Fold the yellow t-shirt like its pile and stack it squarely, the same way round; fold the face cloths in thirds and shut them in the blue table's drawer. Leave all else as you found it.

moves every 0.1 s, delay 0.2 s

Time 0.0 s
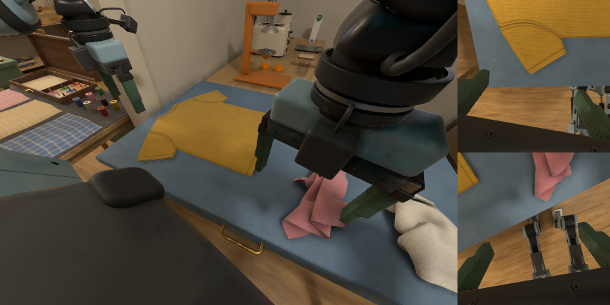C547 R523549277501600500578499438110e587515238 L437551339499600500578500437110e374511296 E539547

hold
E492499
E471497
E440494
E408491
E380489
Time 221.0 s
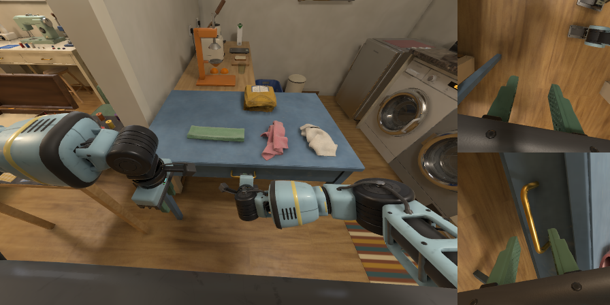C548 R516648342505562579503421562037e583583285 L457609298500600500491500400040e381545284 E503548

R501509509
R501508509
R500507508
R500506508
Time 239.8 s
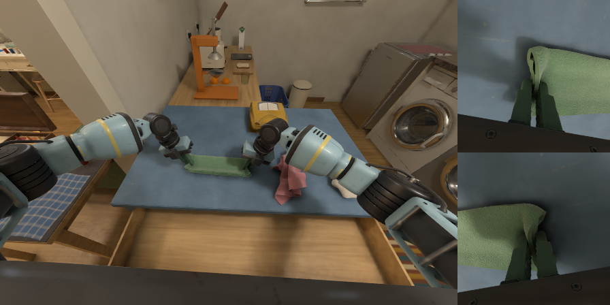C548 R515631345466594503594534492008e587578287 L460633350534594497594466492007e396563292 E503548

R499500500 L501499500
R499495500500500501500 L501494500500500498500
R499489500500500503500 L501489500500500497500
R500487500500500504500 L500486500500501496500
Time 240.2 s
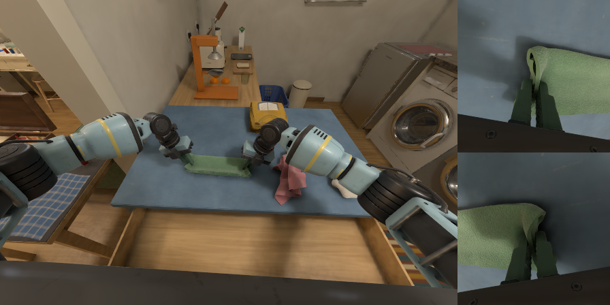C548 R515631345466594503594534492008e588578286 L460633350534594497594466492007e396563292 E503548

R500486500500500504500 L501485500500501496500
R500486501501500503500 L500486500499500497500e495493498
R500486501501500503500 L500486500499500497500e495492498
R500487500500500504500 L500486499500500496500
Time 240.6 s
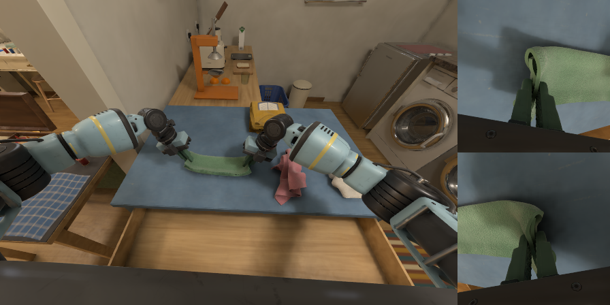C548 R515624345461592503592539492008e590577286 L461626350539592497592461492007e393562291 E503548

R500488500500500504500 L501487499500500496500
R500493500 L500492500
hold
hold
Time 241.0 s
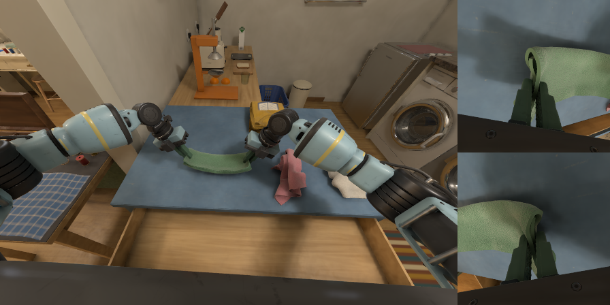C548 R515619345457590504590543493008e592576286 L461621349544590496590456492007e391559290 E503548

hold
hold
hold
R499500499
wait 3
